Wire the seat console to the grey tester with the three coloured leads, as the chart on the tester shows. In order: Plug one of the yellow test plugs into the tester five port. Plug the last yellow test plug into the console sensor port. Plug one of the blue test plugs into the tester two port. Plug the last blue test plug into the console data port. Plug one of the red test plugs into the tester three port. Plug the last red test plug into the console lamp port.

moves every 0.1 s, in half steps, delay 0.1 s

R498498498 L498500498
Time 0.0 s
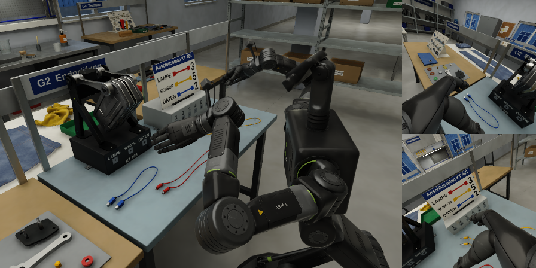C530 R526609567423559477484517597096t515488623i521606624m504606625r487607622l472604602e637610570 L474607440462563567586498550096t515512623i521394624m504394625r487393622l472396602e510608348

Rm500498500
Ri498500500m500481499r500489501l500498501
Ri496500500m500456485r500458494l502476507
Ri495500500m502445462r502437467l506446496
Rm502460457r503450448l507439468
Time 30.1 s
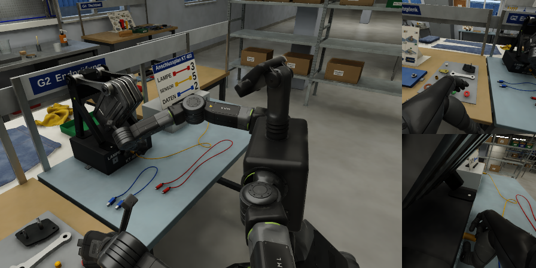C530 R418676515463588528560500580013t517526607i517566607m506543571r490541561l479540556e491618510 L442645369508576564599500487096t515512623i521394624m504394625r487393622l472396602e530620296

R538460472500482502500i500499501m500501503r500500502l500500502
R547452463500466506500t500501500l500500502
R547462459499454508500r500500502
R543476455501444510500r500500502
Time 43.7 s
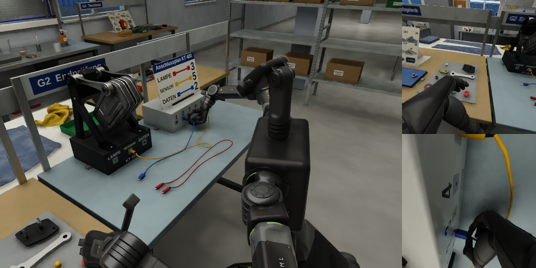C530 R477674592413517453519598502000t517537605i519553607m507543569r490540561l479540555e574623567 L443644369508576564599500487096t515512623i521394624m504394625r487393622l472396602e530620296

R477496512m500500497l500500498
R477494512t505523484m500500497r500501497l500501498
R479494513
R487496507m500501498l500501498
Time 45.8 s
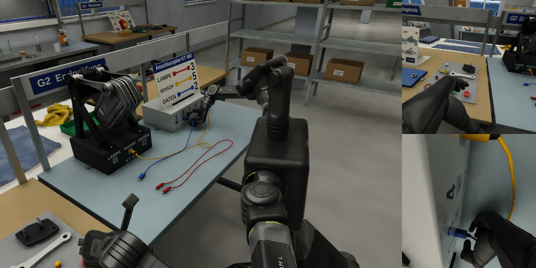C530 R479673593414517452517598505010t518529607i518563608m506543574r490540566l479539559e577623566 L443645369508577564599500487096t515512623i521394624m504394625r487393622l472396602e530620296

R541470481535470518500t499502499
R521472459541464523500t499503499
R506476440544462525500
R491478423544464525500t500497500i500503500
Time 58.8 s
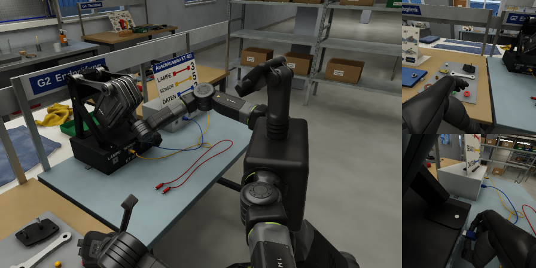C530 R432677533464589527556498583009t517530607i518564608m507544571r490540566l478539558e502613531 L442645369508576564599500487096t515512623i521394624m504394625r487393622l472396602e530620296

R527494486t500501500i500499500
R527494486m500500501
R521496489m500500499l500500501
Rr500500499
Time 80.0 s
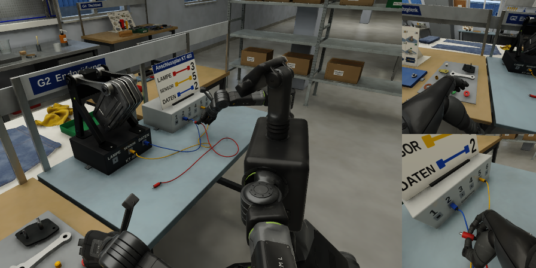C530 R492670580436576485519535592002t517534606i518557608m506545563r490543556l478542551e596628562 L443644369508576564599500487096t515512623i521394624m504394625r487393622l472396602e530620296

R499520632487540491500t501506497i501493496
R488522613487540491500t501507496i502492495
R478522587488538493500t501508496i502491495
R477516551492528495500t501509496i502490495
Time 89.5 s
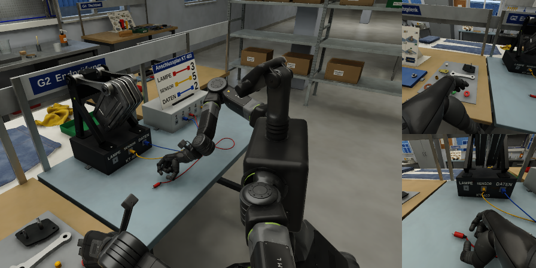C530 R459679474460580456426500568013t517527606i517566608m506544574r490540566l479539560e518613548 L443645369508576564599500487096t515512623i521394624m504394625r487393622l472396602e530620296

hold
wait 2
R502500504
R504500504
R504500504
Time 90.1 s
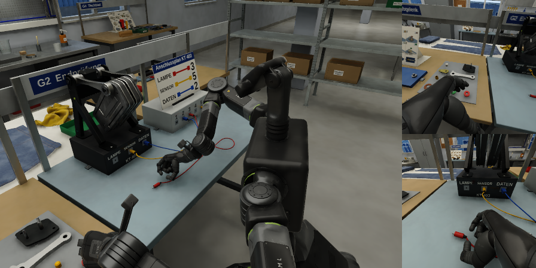C530 R459680474460580455426500567013t517527606i517566608m506544574r490540566l479539560e518613548 L442645369508576564599500487096t515512623i521394624m504394625r487393622l472396602e530620296

hold
hold
R488502495502500498500
R477508490506500496500
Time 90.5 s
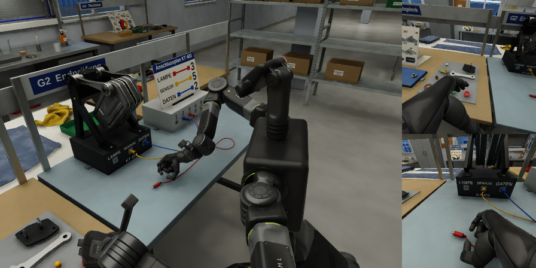C530 R459680474460580456426500567013t517527606i517566608m506544574r490540566l479539560e518613548 L443645369508576564599500487096t515512623i521394624m504394625r487393622l472396602e530620296

R467518484509500493500
R467526484511500491500
R475532486511500491500
R484532493509500493500t500502500i500497500
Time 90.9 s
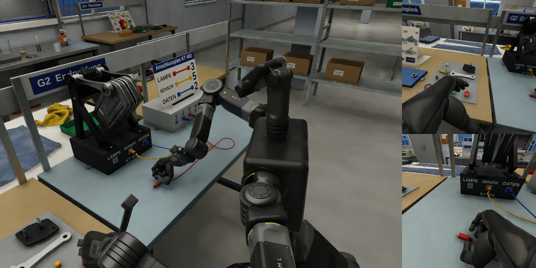C530 R453685471465585461426500567013t517527606i517566608m506544574r490540566l479539560e510613541 L442645369508576564599500487096t515512623i521394624m504394625r487393622l472396602e530620297

R492524497t500505500i500495500e481500479
R496514500502500498500e489498487
R500504500i500495500e495502492
Rt500502500i500495500
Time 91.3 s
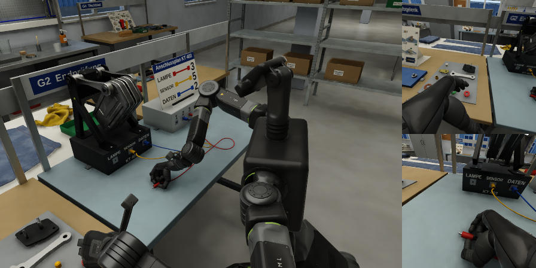C530 R452688471466587463426500567006t517532606i518561608m506543574r490540566l479539560e508613539 L442645369508576564599500487096t515512623i521394624m504394625r487393622l472396602e530620296

Ri500495500
Ri500497500
Rt501501499i501497498r500500499l500500499
Rt501506497i501494496m500500497r500500497l501500497
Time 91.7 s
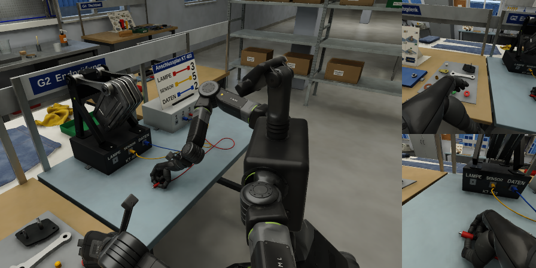C530 R452688471466587463426500567004t518532606i518558608m506543574r490540566l479539560e508614539 L442645369508576564599500487096t515512623i521394624m504394625r487393622l472396602e530620296

Rt501509496i502492495
Rt500505498i501495498m500500497r500500497l501501497
Rt500501499i500498499m500500497r500500497l501500497
Rm500500497l501500497
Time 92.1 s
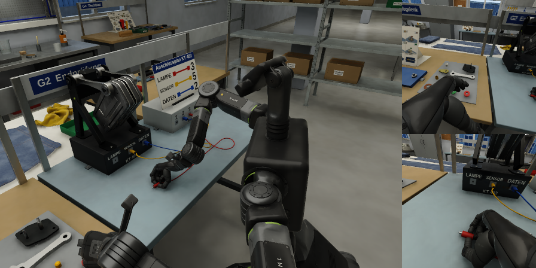C530 R452688471466587463426500567002t518534606i519558607m506544570r491540562l479539556e508614539 L442645369508576564599500487096t515512623i521394624m504394625r487393622l472396602e530620296

Rm500500497r500500497l500500498
Rm500500497r500500497l500500498
hold
Rm500500497r499501498l500501498
hold
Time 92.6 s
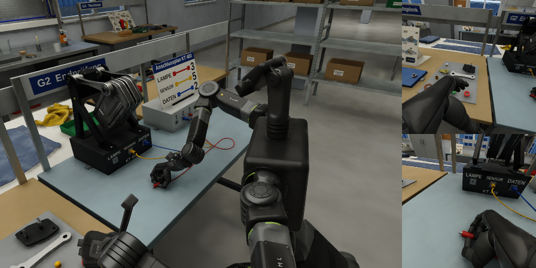C530 R452688471466587463426500567003t518534605i518558607m506544565r490540558l479540552e508614539 L442645369508576564599500487096t515512623i521394624m504394625r487393622l472396602e530620296

Rt500503499i501495498m500501498
Rm500501498r500501499l500501499
hold
hold
R500468502498506500500r500502499l500501500
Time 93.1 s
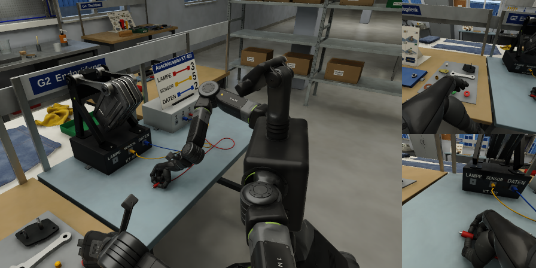C530 R452688471466587463426500567003t518534606i519558607m506545563r490541557l478541551e508614539 L442645369508576564599500487096t515512623i521394624m504394625r487393622l472396602e530620296

R498438502494514500500
R494424504488530501500t500504498
R492438505482542503500t500503498
R485450507478548505500t500504498e489488485
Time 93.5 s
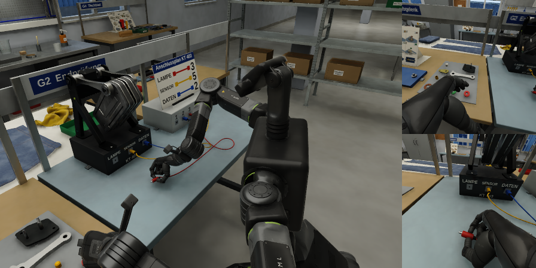C530 R451678471461585463436504576003t518534606i519558607m506545563r490543556l478542551e508609538 L442645369508576564599500487096t515512623i521394624m504394625r487393622l472396602e530620296

R479460511478550506500i501494498
R471466514478552506500t500503498i500495498
R465474516480552507500
R459482519480552505500
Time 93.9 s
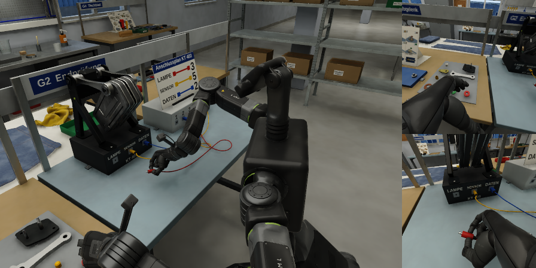C530 R446670473446578467464514592003t517534606i518558608m506545563r490543556l478542551e505609535 L442645369508576564599500487096t515512623i521394624m504394625r487393622l472396602e530620296

R452488523482552501500
R444494526482554497500
R436502530482552493500
R430510533483550491500
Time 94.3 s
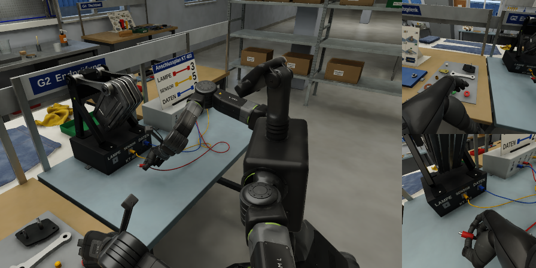C530 R436668478437574478497526597002t517534606i518558608m506545563r490543556l478542551e501612529 L442645369508576564599500487096t515512623i521394624m504394625r487393622l472396602e530620296

R425514539481550489500i501495498
R423520541479550487500
R425524541479550489500t501504498i501494497
R437524538482542493500t501505497i501493496
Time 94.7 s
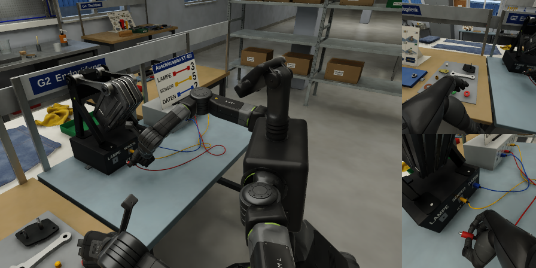C530 R421672485438578490531537588002t517534606i518558608m506545563r490543556l478542551e495617521 L442645369508576564599500487096t515512623i521394624m504394625r487393622l472396602e530620296

R454522531488534497500t501506497i502492496
R475512520492520499500t501508496i502491495
R487504511496510500500i502490495
Rt501505498i501493497l500500499
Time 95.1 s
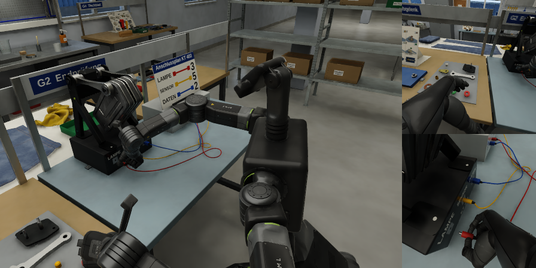C530 R413676490439579496549542576002t518534606i519557608m506545563r490543556l478542551e493621516 L442645369508576564599500487096t515512623i521394624m504394625r487393622l472396602e530620297

Rt500503499i500496498
hold
hold
R502498502500502500500
